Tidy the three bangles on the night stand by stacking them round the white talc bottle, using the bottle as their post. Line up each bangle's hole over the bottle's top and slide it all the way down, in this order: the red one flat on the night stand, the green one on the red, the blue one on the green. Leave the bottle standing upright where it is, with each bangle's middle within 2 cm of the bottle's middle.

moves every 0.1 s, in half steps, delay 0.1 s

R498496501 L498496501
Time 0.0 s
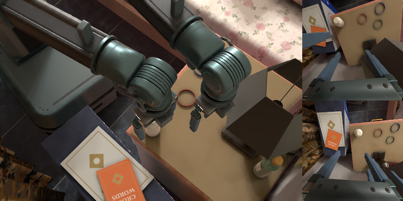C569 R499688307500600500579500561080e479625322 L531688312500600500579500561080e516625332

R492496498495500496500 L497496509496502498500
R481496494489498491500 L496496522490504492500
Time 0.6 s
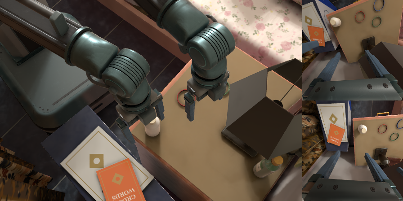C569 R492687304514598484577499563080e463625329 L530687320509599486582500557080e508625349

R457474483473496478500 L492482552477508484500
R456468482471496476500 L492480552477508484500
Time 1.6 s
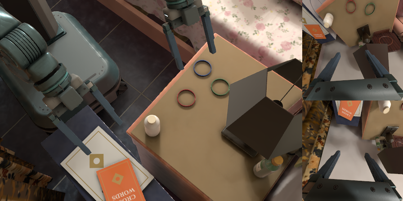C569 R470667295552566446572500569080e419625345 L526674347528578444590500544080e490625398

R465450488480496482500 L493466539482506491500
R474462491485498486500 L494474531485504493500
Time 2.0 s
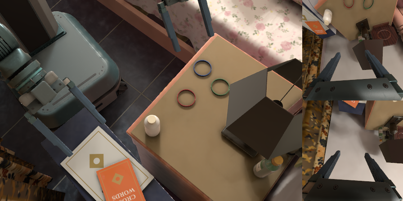C569 R464659293559554440571500570080e410625348 L525669353530570435591500542080e487625409

R497494499499500498500 L498496501
hold
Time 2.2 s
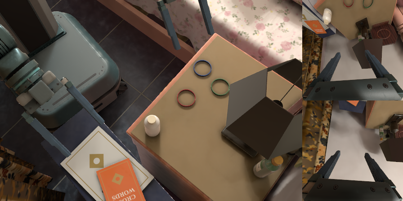C569 R464659292560553440571500570080e410625348 L525669353530569435591499542080e486625409

hold
hold
hold
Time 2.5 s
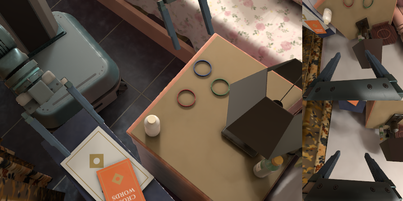C569 R464659292560553440571500570080e410625348 L525669353530569435591500542080e486625409

L497498502
hold
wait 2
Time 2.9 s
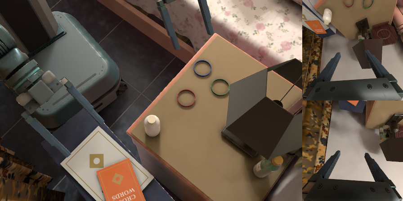C569 R464659292560553440571500570080e410625348 L525669353530569435591500542080e486625409

hold
R497502502 L498502501
R497510502e498512501 L498510501e503512501
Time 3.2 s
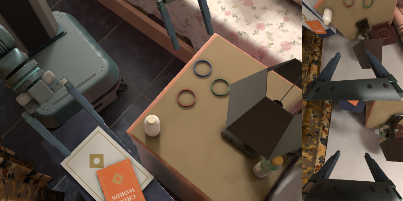C569 R464659293560553440571500571080e410626348 L525669353530569435591500542080e486626409

R498518501e500522500 L498518501e503522501
R500526500e500530500 L498526501e503530501
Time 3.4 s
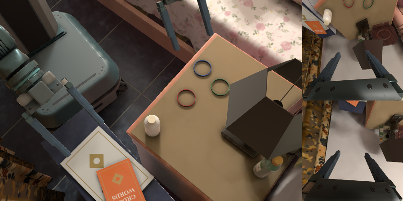C569 R464661293560553440571500570080e409628348 L525671353530569435591500542080e486628409

R500534500e500538500 L498536501e503538501
R498542501e500544500 L500544500e504544499
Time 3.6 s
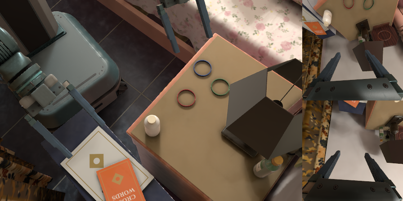C569 R464665292560553440571500570080e410631348 L525675354530569435591500542080e486631409

R498550501e502546499 L500550500e505546497
R498556501e502546496 L498556501e505546494
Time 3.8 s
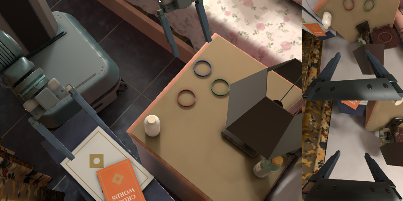C569 R464670293560553440571500570080e410636348 L525680353530570435591500542080e487636409

R498554501e503546498 L498554501e505546497
R498550501e502546499 L498552501e503546498
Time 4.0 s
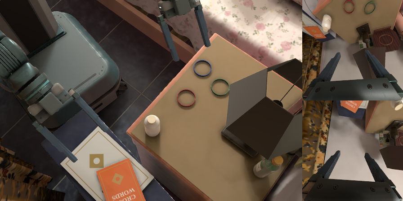C569 R464676293559554441571500571080e410641347 L525686353530571436591500542080e487641408

R499550503e502546499 L498552501e503546498
R499550503e500546500 L498550501e503546501
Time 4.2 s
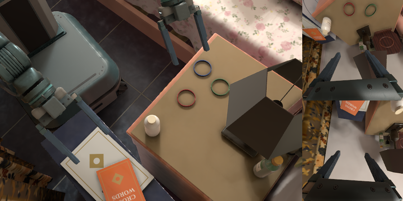C569 R464681293559555441571500570080e410646347 L525691353530571436591500542080e487646408

R498548501e500546500 L498548501e503546501
R498548501e499546498 L498548501e503546501
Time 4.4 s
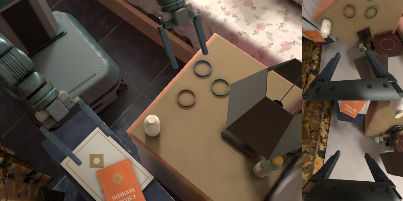C569 R464686293559555441571500571080e410651347 L525696353530571436591500541080e487651408

R498548501e499546498 L498550501e503546501
R498548501e499546498 L500550500e504546499
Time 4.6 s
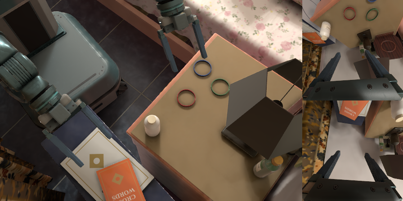C569 R464691293559555441571500571080e410656347 L525701353530571436591500542080e487656408

R498548501e501546497 L498550501e503546501
R500550500e501546497 L498550501e503546501
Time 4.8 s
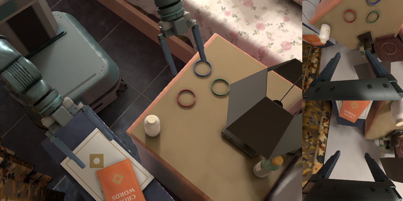C569 R464697293559554441571500571080e410661348 L525707353530571436591500542080e487661408

R500550500e501546497 L498550501e503546501
R498548501e500546500 L500550500e504546499
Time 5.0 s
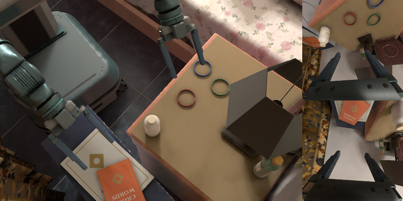C569 R464701293559555441571500571080e410666347 L525711353530571436591500542080e487666408

R498548501e500546500 L498550501e503546501
R498548501e500546500 L498550501e503546501
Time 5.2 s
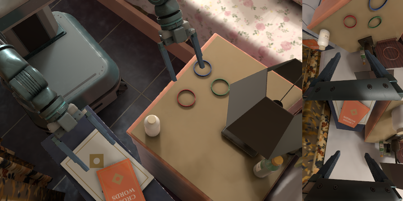C569 R464706293559554441571500571080e410671347 L525716353530571436591500541080e487671408

R498550501e501546497 L498552501e502546499
R498548501e500546500 L500550500e503546501
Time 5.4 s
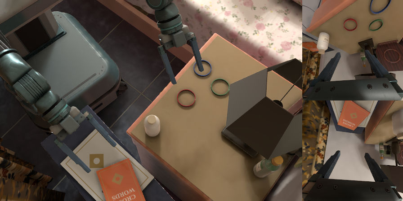C569 R464711293559555441571500571080e410676347 L525721354530571436591500542080e487676408

R498550501e501546497 L498550501e503546501
R500550500e502546499 L498550501e503546501
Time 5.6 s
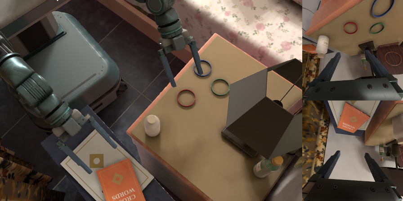C569 R464716293559555441571500571080e410681347 L525726353530571436591500541080e487681408

R500548500e500546500 L498548501e503546501
R498550501e500546500 L500550500e504546499
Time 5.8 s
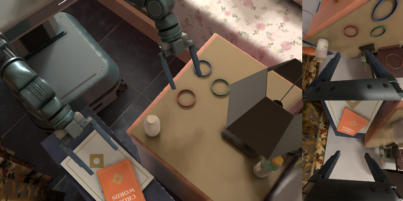C569 R464721293559555441571500570080e410686347 L525731353530571436591500542080e487686408

R498548501e500546500 L500550500e503546501
R498548501e500546500 L498550501e503546501
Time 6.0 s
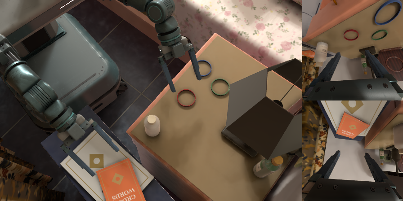C569 R464726293559555441571500571080e410691347 L525736353530571436591500542080e487691408

R498544501e498546501 L498546501e501546502
R498538501e497546502 L498540501e501546504
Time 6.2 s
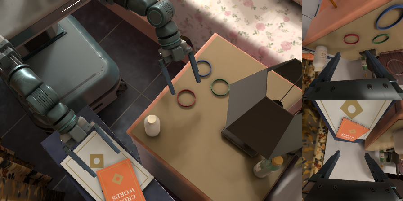C569 R464730293559554440571500570080e410696348 L525741353530570435591500542080e487696409

R500530500e497538502 L498532501e501538504
R500520500e500526500 L498520501e501526502
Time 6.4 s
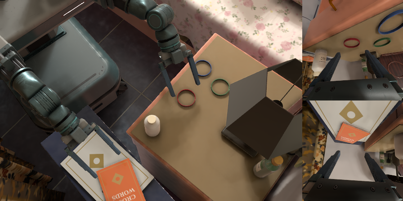C569 R464734293560553440571500571080e410701348 L525745354530570435591500542080e486701409

R498510501e500512500 L500508500e503512501
L500502500
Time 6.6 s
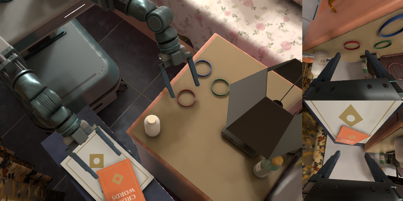C569 R464736293560553440571500570080e410702348 L525746354530569435591500542080e486702409

hold
hold
L502506492505502504500
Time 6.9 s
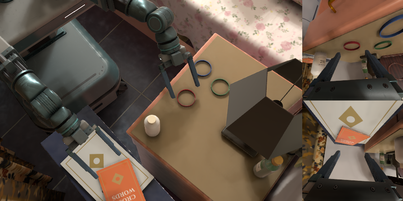C569 R464736293560553440571500570080e410702348 L525746353530569435591500542080e486702409

L504516485511502505500
L506524481515500507500
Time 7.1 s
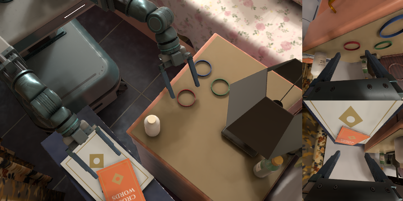C569 R464736293560553440571500570080e410702348 L526747352529571436591500541080e488702406

L504524485515498507500
L505520489513500505500
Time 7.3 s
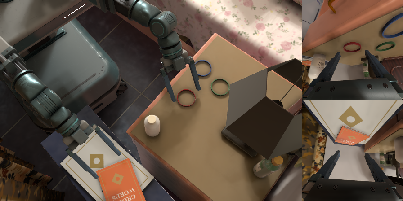C569 R464736293560553440571500570080e410702348 L526750350527576440591500541080e490702402

L501514494511500505500
L501506497
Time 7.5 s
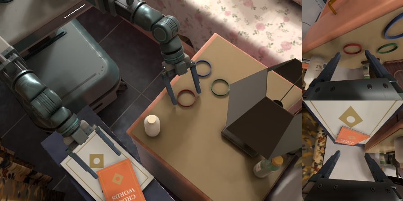C569 R464736293560553440571500570080e410702348 L527752349526579444591500541080e492702400

hold
hold
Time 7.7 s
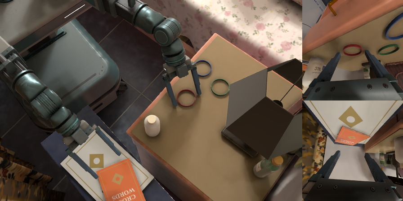C569 R464736293560553440571500570080e410702348 L527753349525580445591500541080e492702399

L499498503500500500475
hold
hold
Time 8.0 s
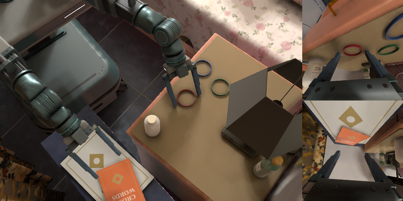C569 R464736293560553440571500570080e410702348 L527753349525580445591500541080e492702399

hold
hold
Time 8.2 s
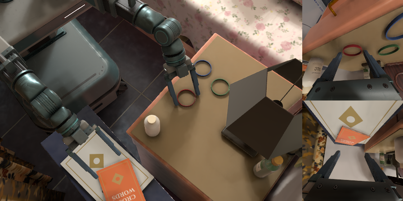C569 R464736293560553440571500570080e410702348 L527753349525580445591500541058e492702399

hold
hold
L500498500500500500496
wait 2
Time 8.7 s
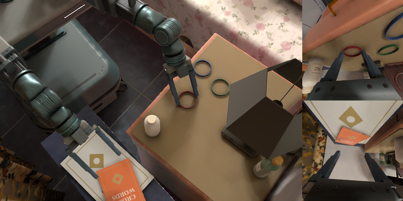C569 R464736293560553440571500570080e410702348 L527753349525580446591500541058e492702399

hold
R500494500 L497494499
R500484500e500488500 L497484499e498488501
R498468501e500472500 L498468501e498472501
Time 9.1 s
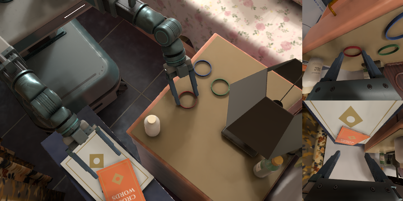C569 R464735293560553440571500570080e410701348 L527752349525580446591500541058e492701399

R498454501e498460501 L498454501e499460503
R498442501e497454502 L498442501e498454504
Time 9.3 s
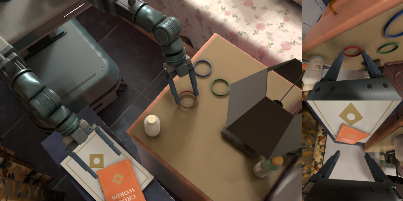C569 R464731293560553440571500571080e410697348 L527747349525580445591500541058e492697399

R498438501e495452503 L500436500e496452508
R498440501e497454502 L501440502e497454507
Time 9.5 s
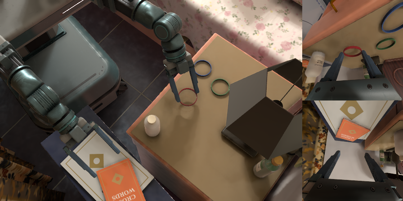C569 R464726293560552440571500571080e409692348 L527743349525579445591500541058e492692400

R500444500e498454501 L498442501503500501500e498454504
R500446500e500454500 L498444501e498454501
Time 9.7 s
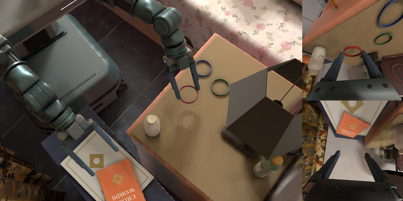C569 R464721293560552439571500571080e409687348 L527738349525579444591500541058e492687400

R498444501e498454501 L498442501e498454501
R498444501e498454501 L500444500e501454502
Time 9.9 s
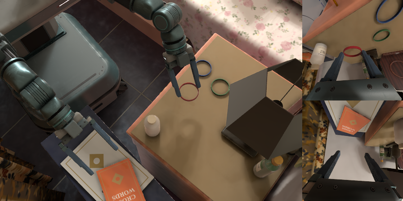C569 R464716293560552439571500570080e409682348 L527733349526579444591500541058e492682400

R498446501e498454501 L498444501e500454500
R498454501e502454499 L498452501e502454496
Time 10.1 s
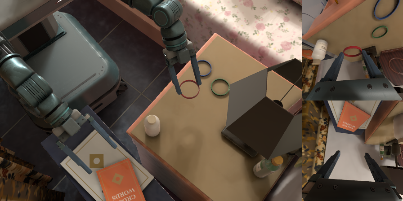C569 R464711293560552439571500571080e409677348 L527728349526579444591500541058e492677400

R498464501e503460498 L498464501e504460495
L500480500
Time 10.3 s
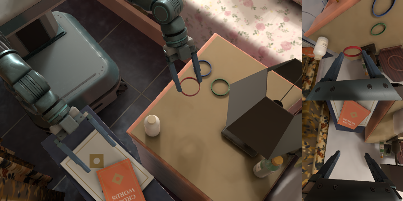C569 R464706293560553440571500570080e409672348 L527723349525580445591500541058e492672399

hold
hold
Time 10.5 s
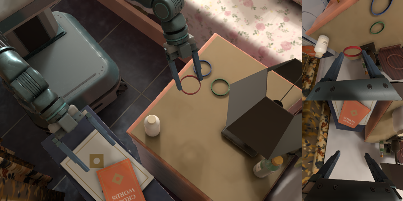C569 R464705293560553440571500570080e409672348 L527722349525580445591500541058e492672399

hold
hold
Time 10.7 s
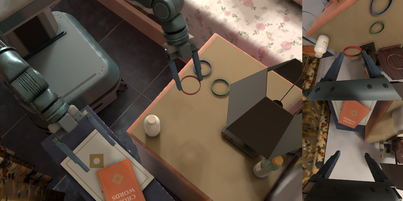C569 R464705293560553440571500570080e409672348 L527722349525580445591500541058e492672399

L480496485500506500500
L459496468500514500500
L440496451500520500500
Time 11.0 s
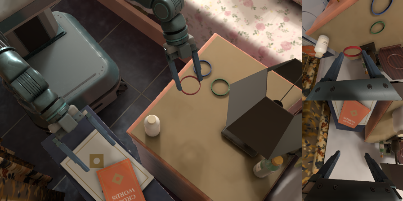C569 R464705293560553440571500570080e409672348 L523722346523580444593500537058e490672397

L431496445500524500500
L425496440500526500500
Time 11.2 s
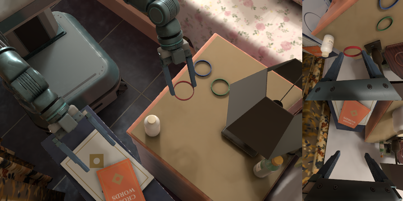C569 R464705293560553440571500570080e409672348 L518722342519580443595500532058e487672393

L425496440500526500500
L430498444501526502500
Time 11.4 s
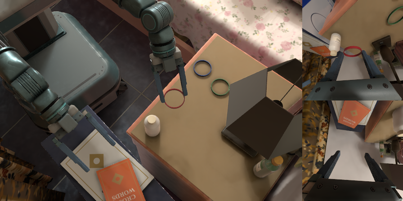C569 R464705293560553440571500570080e409672348 L508722334513580441598499521058e483672389

L436496449501524502500
L450496459498518501500
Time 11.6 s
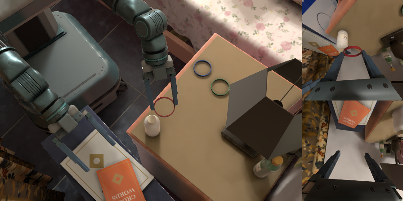C569 R464705293560553440571500570080e409672348 L503722330508580441599500514058e481672385

L465496473500512500500
L481496486500506500500
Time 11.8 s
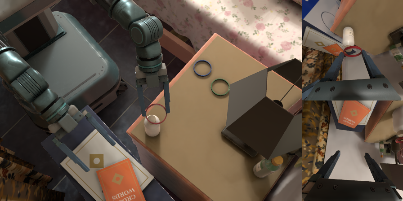C569 R464705293560553440571500570080e409672348 L498722326505580440600500508058e480672382

hold
hold
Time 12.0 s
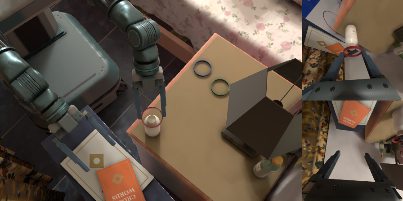C569 R464705293560553440571500570080e409672348 L497722325504580440600500506058e479672382

hold
R501500502 L498500501
R501510502e500512500 L498510501e500512500
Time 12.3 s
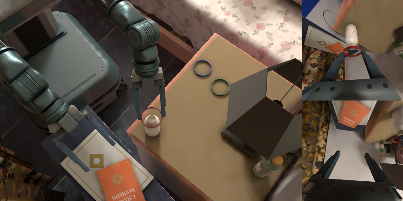C569 R464705293560553440571500570080e410672348 L497722325504580440600500506058e479672382

R498524501e500528500 L500526500e500528500
R498540501e499540498 L501542502e502540499
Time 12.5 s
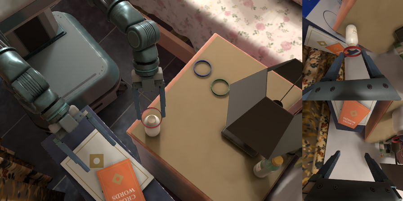C569 R464707293560553440571500571080e410675348 L497724325504580440600500506058e479675381

R498552501e502546496 L499552503e501546494
R498556501e502548496 L498556501e501548494
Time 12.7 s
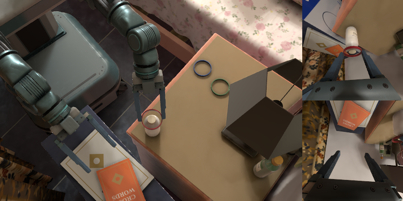C569 R464712293560553440571500571080e410680348 L497729325504580440600500506058e479680381

R498552501e502546496 L498554501e501546494
R500550500e502546499 L500552500e501546497
